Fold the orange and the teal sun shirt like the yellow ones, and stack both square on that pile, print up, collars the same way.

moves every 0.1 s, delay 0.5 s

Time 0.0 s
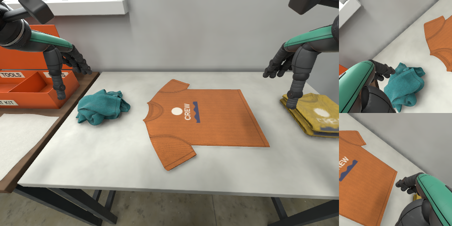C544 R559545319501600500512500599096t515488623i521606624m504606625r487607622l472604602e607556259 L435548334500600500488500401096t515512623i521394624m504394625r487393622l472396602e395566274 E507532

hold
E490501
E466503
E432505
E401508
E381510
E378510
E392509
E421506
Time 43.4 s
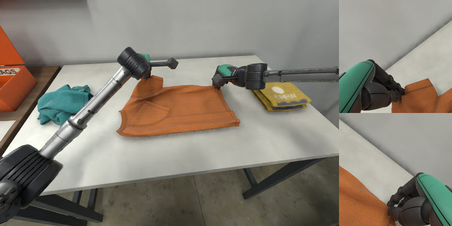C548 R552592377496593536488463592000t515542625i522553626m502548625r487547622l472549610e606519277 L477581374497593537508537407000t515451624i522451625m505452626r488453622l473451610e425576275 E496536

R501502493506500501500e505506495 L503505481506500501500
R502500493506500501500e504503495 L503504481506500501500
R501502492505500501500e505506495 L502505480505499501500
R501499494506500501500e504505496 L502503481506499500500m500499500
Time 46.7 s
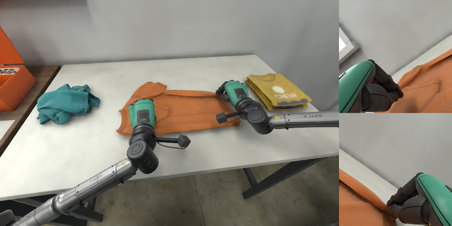C548 R554595365491573567490432573000t516544625i523554627m504550627r487547622l472549610e611525272 L481594339491573567510568427000t511449621i519452624m502448626r488449622l473447610e413592249 E496536

Ri496475488 Lt504485492i497509496
Lt505483491i498511495
Lt505485492i498510495
hold
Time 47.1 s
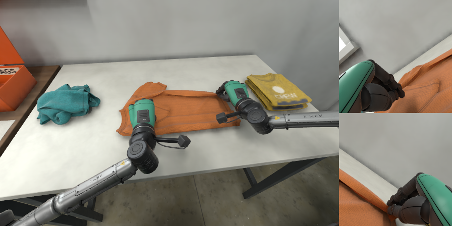C548 R554595365491573567490432573000t516544625i523554627m505550627r487547622l472549610e611525272 L481594339491573567510568427000t514447621i523453624m503449625r488449622l473447610e413592249 E496536

Lt506482491i500512495
Lt506480489i500512494m502510495
Lt506482490i499512494
Lt505485492i500510495m502509496
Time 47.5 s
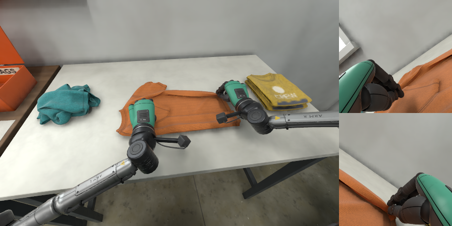C548 R554595365491573567490432573000t516544625i522555627m504550627r487547622l472549610e611525272 L481595339491573567510568427000t512448621i519453624m503447626r488449622l473447610e413592249 E496536

Lt507480489i500512494m502510495
Lt505479488i497512494m502511495
Lt505479488
Li498513494
hold
Lt505480489i498512494m500511495
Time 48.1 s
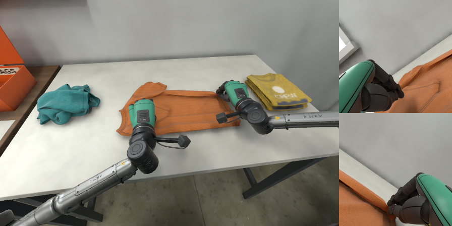C548 R554595365491573568491432573000t516544625i522555627m505550627r487547622l472549610e611525272 L481595339491573567510568427000t514447621i523454624m503448626r488449622l473447610e413592249 E496536

Lt505482491i499510495m500510495
Lt505483491
Lt506484492i499509496m501509496
hold
hold
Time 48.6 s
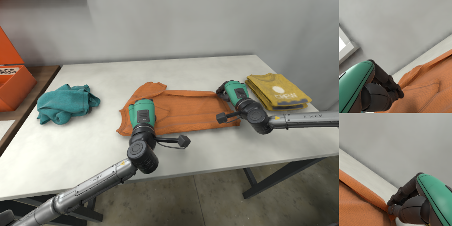C548 R554595365491573567490432573000t516544625i522555627m505550627r487547622l472549610e611525272 L481595339491573567510568427000t512448621i520454624m504447626r488449622l473447610e413592249 E496536

Lt505488494i500508496m502508496
hold
Lt506486493i501508496m503509496
Lt506481490i499511495m502511495
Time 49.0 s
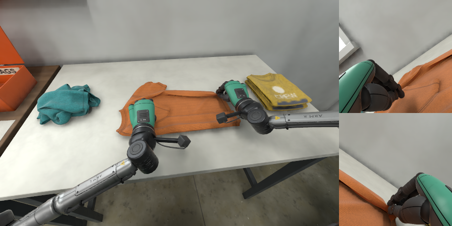C548 R554595365491573567490432573000t516545625i522555627m505550627r487547622l472549610e611525272 L481595339491573567510568427000t512447621i520453624m502447626r488449622l473447610e413592249 E496536

R500499500 Lt506479488i498512494
Lt505481489i497511495
Lt503489494i497506497m502508496
hold
Lt504489494i498508496
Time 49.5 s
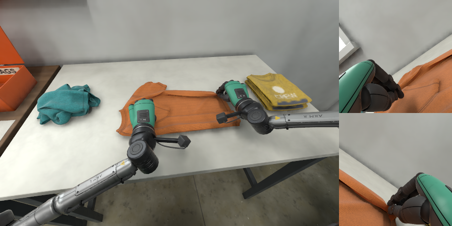C548 R554595365491573567490432573000t516545625i522555627m505550627r487547622l472549610e611525272 L481595339491573567510568427000t513447621i522454624m503447626r488449622l473447610e413592249 E496536

Lt504484491i497510495m501509495
Lt504483490i497512494m501510495
Lt505483490
hold
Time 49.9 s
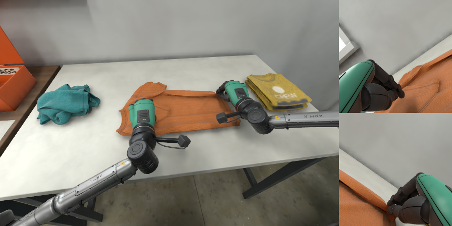C548 R554595365491573567490432573000t516545625i522555627m505550627r487547622l472549610e611525272 L481594339491573567510568427000t514445620i522454624m503448626r488449622l473447610e413592249 E496536

Lt505484491m502510495
hold
Li498511494
hold
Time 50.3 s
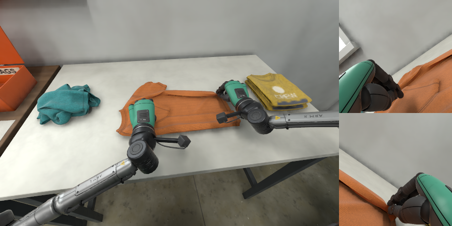C548 R554595365491573567490432573000t516545625i522555627m505550627r487547622l472549610e611525272 L481594339491573567510568427000t513444619i521454624m503448626r488449622l473447610e413592249 E496536

Li498511495
L500499500t504484491
L499495502498501500500t503493496i498505498m501504497r499496500l499496500
L499489506496501500500t503515503i501485503m501491499r499486501l499488501
L499486508495501500500t503530506i501477502m501483500r500480501l499478500
L499485508495501500500t502537506i501476502m501482500r500479500l501481500
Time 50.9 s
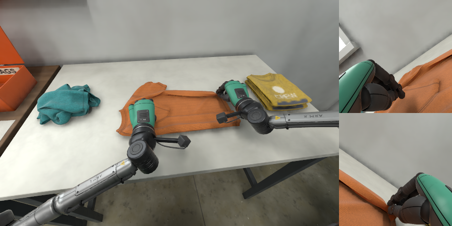C548 R554595365491573567490432573000t516545625i522555627m505550627r487547622l472549610e611525272 L481594339491573567510568427000t514444619i522455623m503449626r488449622l473447610e413592249 E496536

L499485507495501500500i500475502m500482501r501488499l501488499
L498485508494501499500t503527504i500482502m501489500r500494499l501494499e502492513
L497489516491502499500i499493500e503490517
L496492525489503500500e506488521
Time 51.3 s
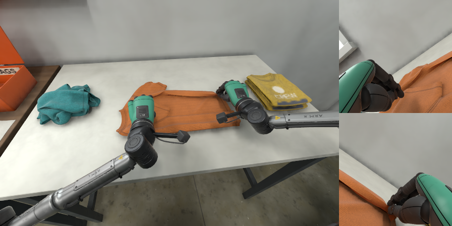C548 R554595365491573567490432573000t516545625i522555627m505550627r487547622l472549610e611525272 L481591341492576564509564424000t513444617i521452623m503444624r487437623l471436611e414591251 E496536

L496495529487503500500e508487523
L496495530486504499500i500499500e509485524
L497495530486504499500e510484525
L496494530487504499500
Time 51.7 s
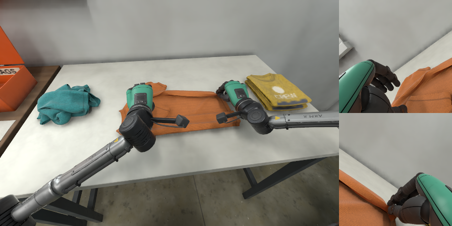C548 R554595365491573568490432573000t516545625i522555627m505550627r487547622l472549610e611525272 L480586346494583556508556418039t515481624i521427625m504426625r487424622l473423609e415588257 E496536

L496494530487503499500
L496495530486503500500
L496495530486504500500
L496495530487504499500
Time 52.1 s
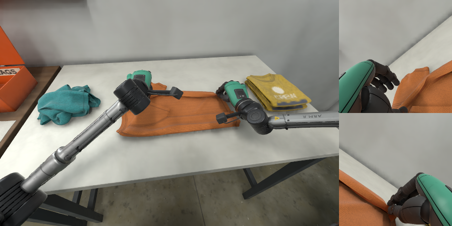C548 R554595365491573567490432573000t516545625i522555627m505550627r487547622l472549610e611525272 L479584358497592538504538408042t515482624i521425625m504425625r487424622l473422609e419582268 E496536

L497501525490503499500
L499510518494502500500
L500515515496502500500
L500515514497502501500
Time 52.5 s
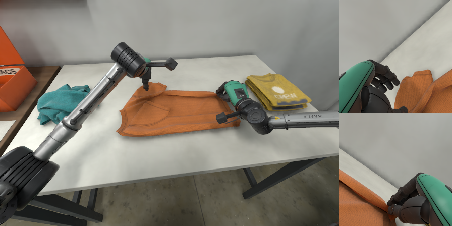C548 R554595365491573567490432573000t516545625i522555627m505550627r487547622l472549610e611525272 L477583371499598518499517402042t515482624i521425625m504425625r487424622l473422609e426573279 E496536

L500514514497502500500
L500514514496502500500
L500510509
hold
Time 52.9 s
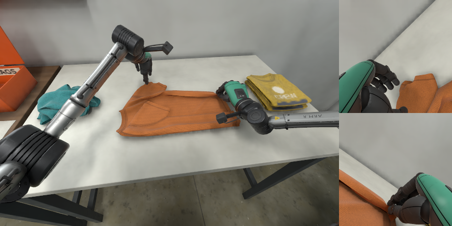C548 R554595365491573567490432573000t516545625i522555627m505550627r487547622l472549610e611525272 L477586379500600505495505400042t515482624i521425625m504425625r487424622l473422609e432566284 E496536

hold
hold
L500503499
L501507499
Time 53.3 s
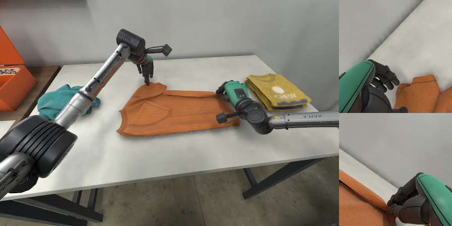C548 R554595365491573567490432573000t516545625i522555627m505550627r487547622l472549610e611525272 L477592384500600500492500400042t515482624i521425625m504425625r487424622l473422609e437562287 E496536

L501509499
L501509499
L501508499
L501508499
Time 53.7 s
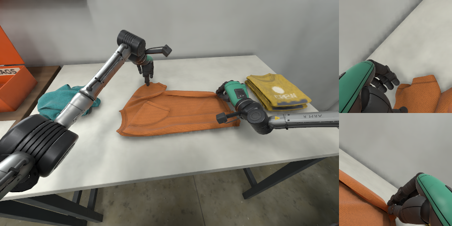C548 R554595365491573567490432573000t516545625i522555627m505550627r487547622l472549610e611525272 L477592384500600500492500400042t515482624i521425625m504425625r487424622l473422609e437563286 E496536

L501509498
L501508498
L500504499
hold
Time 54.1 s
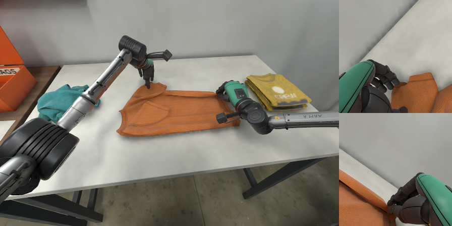C548 R554595365491573567490432573000t516545625i522555627m505550627r487547622l472549610e611525272 L477596384500600500492500400042t515482624i521425625m504425625r487424622l473422609e437564286 E496536

L500500500
hold
hold
L500501500
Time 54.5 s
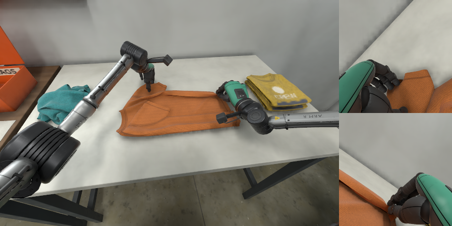C548 R554595365491573567490432573000t516545625i522555627m505550627r487547622l472549610e611525272 L478600383500600500492500400042t515482624i521425625m504425625r487424622l473422609e437566285 E496536

L500502500
L500503499
L500503499
L500503500
L500504500m500499500
hold
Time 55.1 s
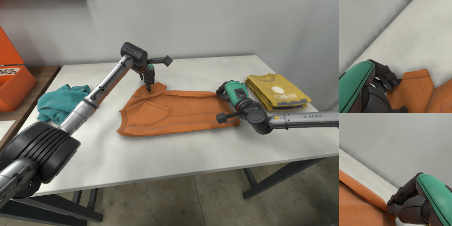C548 R554595365491573567490432573000t516545625i522555627m505550627r487547622l472549610e611525272 L478600383500600500492500400042t515482624i521425625m504425625r487424622l473422609e437566285 E496536

hold
Lm500499501
hold
Li501500500
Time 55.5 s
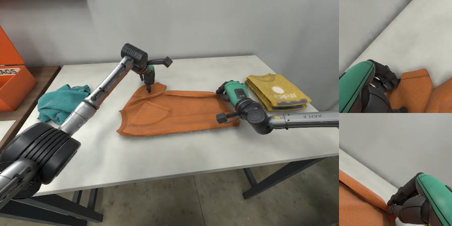C548 R554595365491573567490432573000t516545625i522555627m505550627r487547622l472549610e611525272 L478601384500600501492501400042t515482624i521425625m504425625r487424622l473422609e437566285 E496536

Lt500499500
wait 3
Lt500495500i500505500m500505500r500505500l500505500
hold
L499505499m500505500r500506500l500505500
Lt500496500i500504500m500505500r500506500l500505500
L499504499t500496500i500504500m500505500r500506500l500505500
Li500504500m500505500r500506500l500505500
Lt500496500i500504500m500505500r500506500l500505500
Lt500495500i500504500m500505500r500506500l500505500
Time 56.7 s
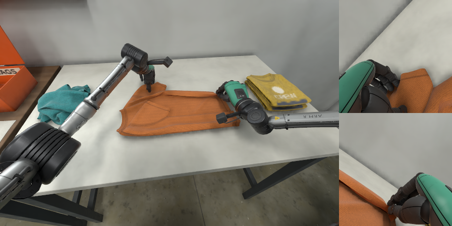C548 R554595365491573567490432573000t516545625i522555627m505550627r487547622l472549610e611525272 L478601384500600501492501400034t515478624i521429625m504430625r487429622l472427609e437566285 E496536

Li500504500m500505500r500506500l500505500
Lt501495500i500504500m500505500r500506500l500505500
Lt501495500i500504500m500505500r500506500l500505500
Lt500495500i500504500m500505500r500506500l500505500
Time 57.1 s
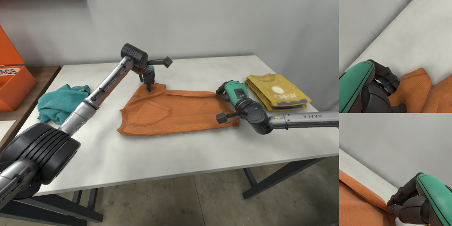C548 R554595365491573567490432573000t516545625i522555627m505550627r487547622l472549610e611525272 L478601384500600501492501400026t515475624i521434625m504435625r487436622l472433609e437566285 E496536

L500505500t500494500i500504500m500505500r500506500l500505500
Lt500494500i500504500m500505500r500506500l500505500
L500504500t500494499i500504500m500505500r500506499l500505500
Lt501493499i500504500m500505500l501506500
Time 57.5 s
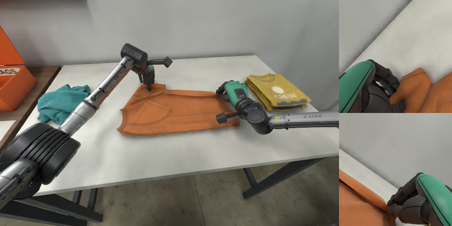C548 R554595365491573567490432573000t516545625i522555627m505550627r487547622l472549610e611525272 L478601384500600501492501400015t515471625i521439625m504442625r487444622l472439609e437566285 E496536

L499504500i500504500m500505500l501506500
Lt501494500i500504500m500505500
Lt501499500i500505500
Lm500500499
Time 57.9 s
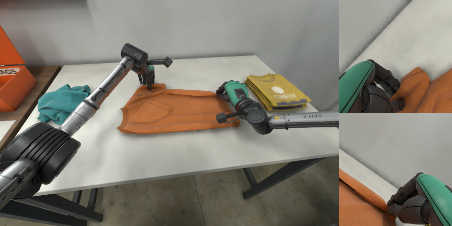C548 R554595365491573568490432573000t516545625i522555627m505550627r487547622l472549610e611525272 L478601384500600501492500400005t514466625i521444625m504447625r487451622l472445609e437566285 E496536

Li500506499m500500499
Lt501491498i499503499m500503499
Lt501484496i499505498m500505499
Lt502478492i499508496m501507497
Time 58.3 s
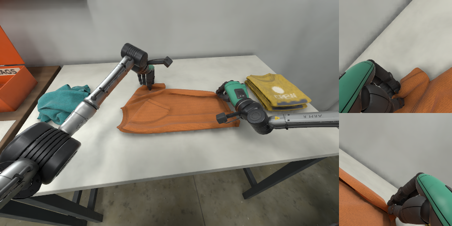C548 R554595365491573567490432573000t516545625i522555627m505550627r487547622l472549610e611525272 L478600384500600501492501400001t515465625i521447626m504451626r487453621l473451609e437566285 E496536

Lt503477492i499509496
Lt503476492m501507497
hold
hold
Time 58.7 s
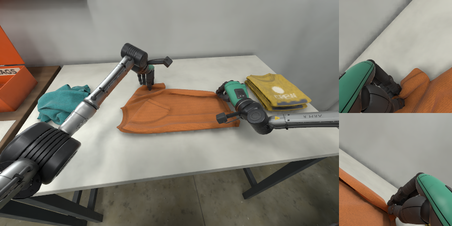C548 R554595365491573567490432573000t516545625i522555627m505550627r487547622l472549610e611525272 L478600384500600501492501400000t514465625i521450626m503451626r487453621l473451609e437566285 E496536

L499499500500500500500
L499498499501500500500
L499496499502499500500i499509496
L499494498502499499500
L499491498502500499500
L499491498503500500500
L500489497506499500500
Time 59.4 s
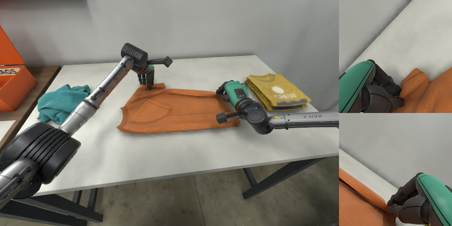C548 R554595365491573567490432573000t516545625i522555627m505550627r487547622l472549610e611525272 L478600383500600501492501400000t514464626i521451625m504451626r487453621l473451609e437566285 E496536

L501487494508498499500
L501486492510498499500
L500486492510498500500
L500492495
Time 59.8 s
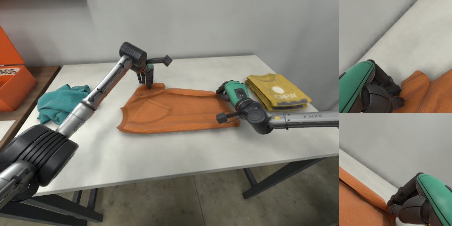C548 R554595365491573567490432573000t516545625i522555627m505550627r487547622l472549610e611525272 L477597383500600504492504400000t514464626i520451625m504451626r487453621l473451609e435568284 E496536

hold
L500500500500500500500
hold
hold
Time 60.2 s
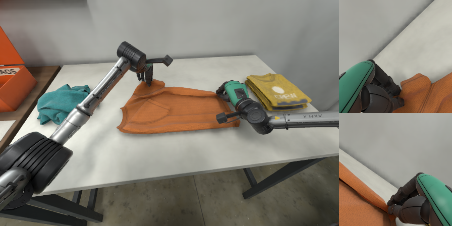C548 R554595365491573567490432573000t516545625i522555627m505550627r487547622l472549610e611525272 L478592381501599517495517402000t514464626i520451625m503451626r487453621l473451609e430572280 E496536

L500499500
hold
hold
hold
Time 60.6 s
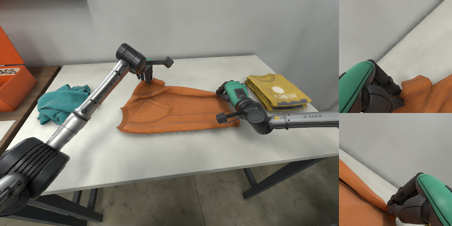C548 R554595365491573567490432573000t516545625i522555627m505550627r487547622l472549610e611525272 L478590380501598520496520402000t514464626i520451625m503451626r487453621l473451609e430573280 E496536

L501497493504499499500
L501493487508498499500
L501492485510498500500
L502492485510498500500
L502493486509498500500
L502493486509497500500
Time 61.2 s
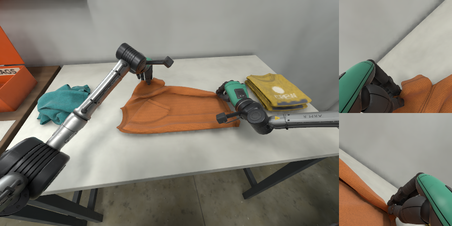C548 R554595365491573567490432573000t516545625i522555627m505550627r487547622l472549610e611525272 L478590379501598522496522403000t514464626i520451625m503451626r487453621l473451609e429574279 E496536

L501497485508497500500
L502500485507497500500
L502501485507497500500
L502502485507497501500
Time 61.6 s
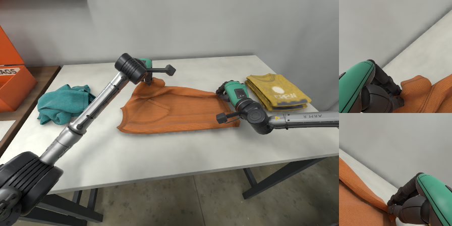C548 R554595365491573567490432573000t516545625i522555627m505550627r487547622l472549610e611525272 L479586374500593536500536407000t514464626i520451625m503451626r487453621l473451609e425579273 E496536

L502502485507497501500e494507489
L502502484507497500500
L501501485507497500500
L502502485506498501500
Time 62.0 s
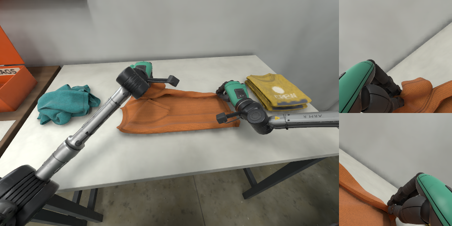C548 R554595365491573567490432573000t516545625i522555627m505550627r487547622l472549610e611525272 L479585367499588547504547412000t514464626i520451625m503451626r487453621l473451609e423584267 E496536

L502504486505498501500
L502507486505498500500
L502508486505499500500
L501507487504499501500
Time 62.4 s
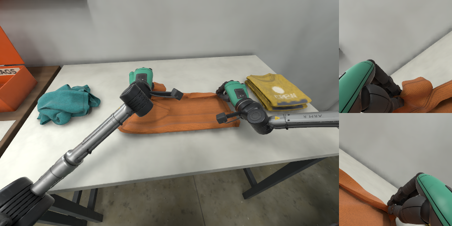C548 R554595365491573567490432573000t516545625i522555627m505550627r487547622l472549610e611525272 L480586361496583556507556418000t514464626i520451625m503451626r487453621l473451609e421588262 E496536

L501507487504499501500
L501508487505498501500
L502507486505498500500
L502506487504499500500
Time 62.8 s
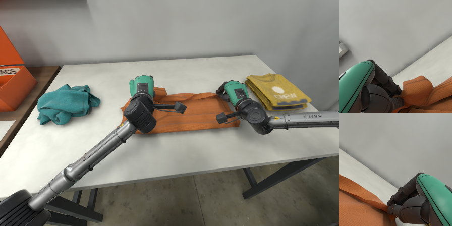C548 R554595365491573567490432573000t516545625i522555627m505550627r487547622l472549610e611525272 L481588355494578562509563423000t514464626i520451625m503451626r487453621l473451609e420591256 E496536

L501504492
hold
hold
hold
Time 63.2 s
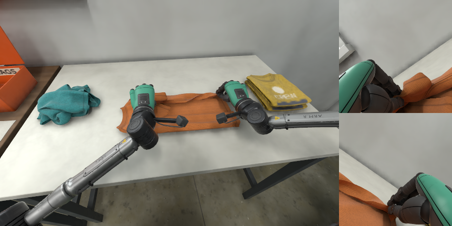C548 R554595365491573567490432573000t516545625i522555627m505550627r487547622l472549610e611525272 L481591350492573567510568427000t514464626i520451625m503451626r487453621l473451609e419593251 E496536

hold
hold
Rt504536479 Lt503477492
R500499499t502524487i498484493m500495495r500506501l499506501e498496502 L500499499t502486495i501498500m501500498r500494501l498494501
R500498499t500498497i499502498m499510498r499513501l498515501e497493503 Lt501502498i501488501m500486499r499487501l498483501
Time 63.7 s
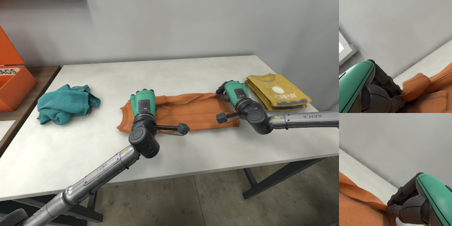C548 R554595365491573567490432573000t516545625i522555627m505550627r487547622l472549610e611525272 L481592348491572569510569428000t514464626i520451625m503451626r487453621l473451609e419594250 E496536

Rt499478500i499515499m500521498r500523500l499523500e497493503 L499498499t501514499i501478500m500476501r500477501l498477501e498498501
R500498499t499475500i499517498m500521500r500517500l501520499 Lt501518500i500479499m500480500r500484500l501479499e498496501
R500498499t500476501i499517499m500515500r501509499l502511499e496492503 L500498498t500515500m500487499r501491499l502489499
R500499498t500490500i500507499m500505500r501506499l502505499e495493504 Lt500506500i500495500m500496499r501494499l502495499
Rt500498500i500501500e496494503 L500499499t500501500
R500499499t500502500r500504500 L500499499r500496500
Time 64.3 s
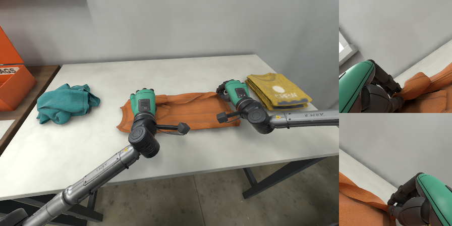C548 R554594365491573567490432573003t515541623i521559626m504559625r486559623l470563611e610522272 L481591347491572569510569428010t515465624i521441626m504439626r486441622l471437611e419594250 E496536

R501498499 Lm500501500
R501498497 L500498497
R500498495 L500498495
R500497494 L500498494
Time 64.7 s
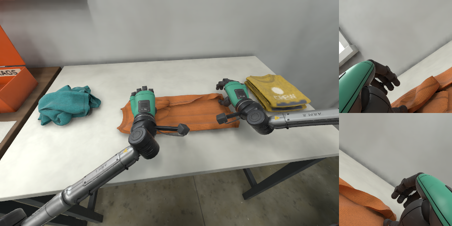C547 R554595365491573568490432573039t515519624i521574625m504573625r488572621l472575609e609521274 L481592347491572569510569428038t515480624i521427626m504427626r488429621l473425610e418594250 E496536

R500497495 L501498495
R500498495 L501498495
R500498494 L501498495
R501498494 L500498495
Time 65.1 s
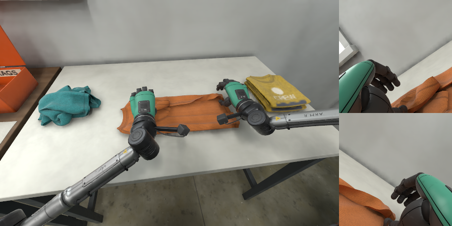C547 R554595364491573567490432573037t515521624i521573625m504573625r487573622l473575609e609520273 L481591346491572569510569428037t515479625i521428626m504428626r487427621l473425609e418594249 E496536

R501498495 L500499495
R500499497 L500499496
hold
hold
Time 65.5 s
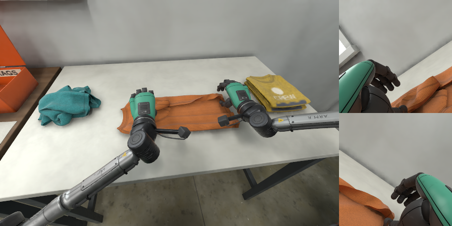C547 R554594362491573567490432573037t515521624i521573625m504573625r487573622l473575609e611520271 L481591344491572569510569428037t515479625i521428626m504428626r487427621l473425609e418594248 E496536

hold
R501497495 L499497496
R502494491 L499495491
R502493489 L499494489
